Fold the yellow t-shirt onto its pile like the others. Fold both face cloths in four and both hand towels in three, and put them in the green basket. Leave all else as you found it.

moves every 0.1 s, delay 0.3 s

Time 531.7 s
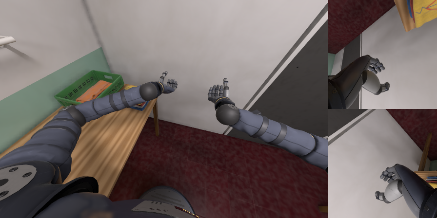C548 R570578363520462590509593537042t515519624i521576625m504576625r487576621l473578609e619575272 L504583385529478593462408489042t515482624i521425625m504424625r488424622l473422609e408584313 E514548

R499500500 L499500500 B501500562
R499500500 L499500500 B501500566
B501500571
B501500574
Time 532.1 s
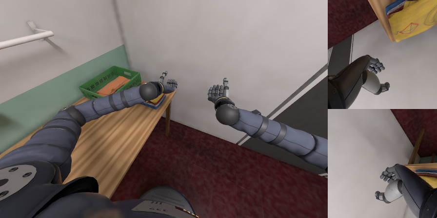C548 R570578363520462590509593537042t515519624i521576625m504576625r487576621l473578609e619575273 L504583385529478593462408489042t515482624i521425625m504424625r488424622l473422609e408584312 E514548

B501500576
B501500578
B501500581
B501500582
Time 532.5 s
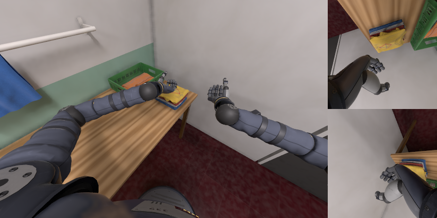C548 R569578363520462590509593537042t515519624i521576625m504576625r487576621l473578609e618575274 L503583385529478593462408490042t515482624i521425625m504424625r488424622l473422609e407584312 E514548

B501500583
B501500583
B502500583
B502500583
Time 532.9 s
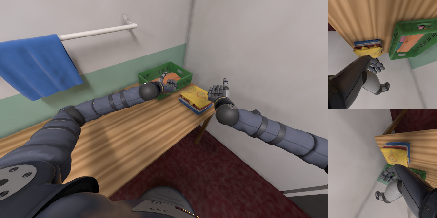C548 R569578363521462590509593537042t515519624i521576625m504576625r487576621l473578609e618575274 L503583385529478593462408490042t515482624i521425625m504424625r488424622l473422609e407584311 E514548

R499500500 B501500582
R499500500500499500500 B501500580
L499499499 B501500577
B501500574
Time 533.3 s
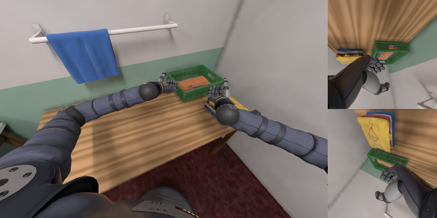C548 R569578363521462590509593537042t515519624i521576625m504576625r487576621l473578609e618575274 L503583385529478593462408490042t515482624i521425625m504424625r488424622l473422609e407584311 E514548

B501500571
B501500568
B501500564
R501499499 B501500559
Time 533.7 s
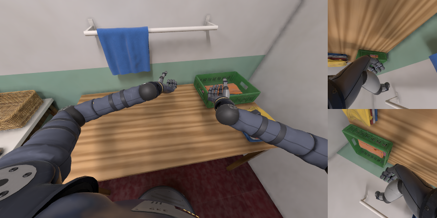C548 R569578363520462591508593537042t515519624i521576625m504576625r487576621l473578609e619575273 L503583385529478593462408490042t515482624i521425625m504424625r488424622l473422609e407584312 E514548

L501500499 B501500554
B501500549
B501500544
B501500538
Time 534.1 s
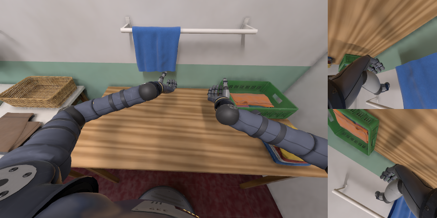C548 R570578363520462591508593537042t515519624i521576625m504576625r487576621l473578609e619575272 L503583385529478593462408490042t515482624i521425625m504424625r488424622l473422609e408584312 E514548

R500500499 L501499500 B500500532
R501500499 B500500526
B500500520
R501500499500501500500 B500500514
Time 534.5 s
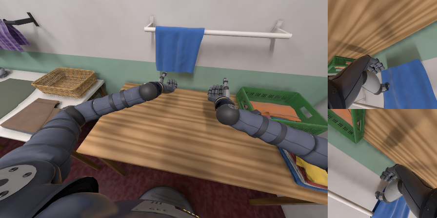C548 R570578363520462591508593537042t515519624i521576625m504576625r487576621l473578609e620575271 L503583385529478593462408490042t515482624i521425625m504424625r488424622l473422609e409584313 E514548

L501500500 B500500507
R501500500
hold
hold
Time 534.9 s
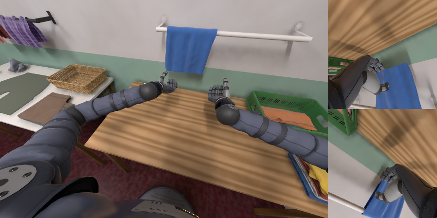C548 R570578363521462590509593537042t515519624i521576625m504576625r487576621l473578609e620575270 L504583385529478593462408490042t515482624i521425625m504424625r488424622l473422609e410584314 E514548

hold
hold
R498502505501500500500 L500502503503499500500
R496504510503500499500t500499500 L500504507505498501500i500499500
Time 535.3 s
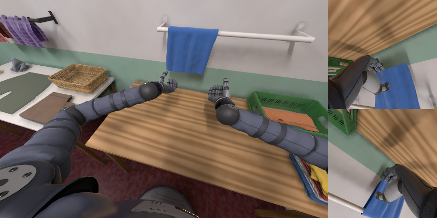C548 R570578363521462590509593537042t515519624i521576625m504576625r487576621l473578609e620575270 L504583385529478593462408489042t515482624i521425625m504424625r488424622l473422609e410584315 E514548

R493507516505501499500 L500507512508497502500
R491510520506501499500r500501500 L501509515511497502500
R490511522506501498500 L501511516512496503500
R490511522507500498500 L500510516512496503500r500499500l500499500
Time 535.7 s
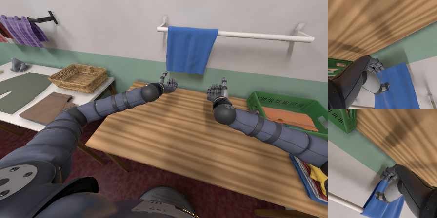C548 R568579367521458588510591541042t515518624i521576625m504576625r487576621l473578609e617577273 L504584389526471592464408481042t515482624i521425625m504424625r488424622l473422609e412586314 E514548

R491512521507500498500 L501510515512496502500
R491512520506501498500t500499500i500501500m500501500l500501500 L501510516512496502500t500501500i500499500m500499500
R491512521507501499500 L501511516511496503500
R491513521507500498500r500501500 L500511516511496502500l500499500
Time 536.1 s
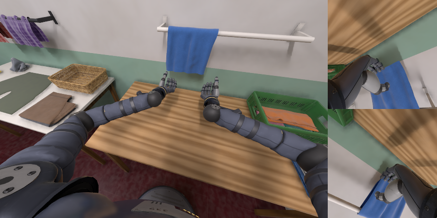C548 R564584377521449583513586550043t515518624i521576625m504576625r487577621l473578609e609583278 L504588396522456587470412463042t515482624i521424625m504424625r488423622l473421609e417593313 E514548

R491514520508500498500t500499500 L500511517512496502500
R492514520509500498500i500501500m500501500l500501500 L501511517512496502500t500501500i500499500m500499500r500499500l500499500
R492516521508500497500t500499500 L501512517512497502500
R492516520508500497500 L501512516511497502500
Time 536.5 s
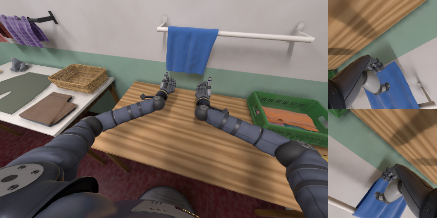C548 R560589386520439576515579559044t515517624i521577625m504577625r487577621l473579609e600588283 L504593403519441579476419446044t515482624i521423625m504423625r488423622l473421609e424599311 E514548

R493512514506499498500 L501509512509497502500
R496507509504499499500 L501505508506498501500
R498503504 L501502503
hold
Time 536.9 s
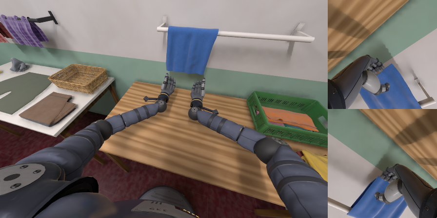C548 R556595393517429568518571568046t515516624i521577625m504578625r487577621l473580609e589591287 L504597409518430569481429432045t515483624i521423625m504422625r488422622l473420609e433603311 E514548

R500500499
hold
R500500501t500499500i500501500m500501500r500501500l500501500 L500500501t500502500i500499500m500499500r500499500l500499500
R500500504501500500500 L500500504501500500500
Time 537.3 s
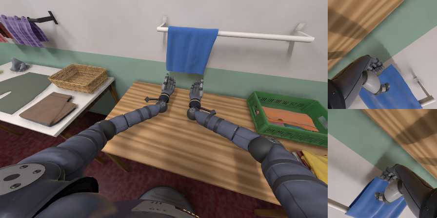C548 R556596395517428567518569570046t515516624i521577625m504578625r487577621l473580609e587592288 L504597410517428567482430431045t515483624i521423625m504422625r488422622l473420609e434603311 E514548

R501499508502500500500t500498500i500502500m500502500r500502500l500502500 L499499508502500500500t500502500i500498500m500498500r500498500l500498500
R501499513503500499500 L500499513503500499500
R501498516503500499500t500498500i500502500m500502500r500502500l500502500 L500500517504500499500t500502500i500498500m500498500r500498500l500498500
R502498518503500499500m500501500 L501500518504500499500m500499500
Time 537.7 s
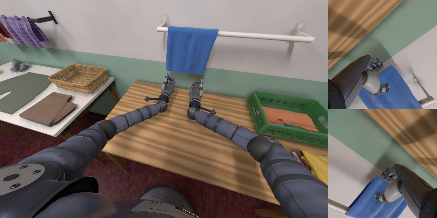C548 R556596397517427566518568571048t515516624i521578625m504579625r487579621l473581609e586592289 L504597412517427566482431430048t515485624i521422625m504421625r488421622l473419609e435603312 E514548

R503498519503500499500 L502499518504500499500
R502498519503500499500 L503498518503500499500
R502497519503500500500 L502498518502500499500
R501493513 L502495513
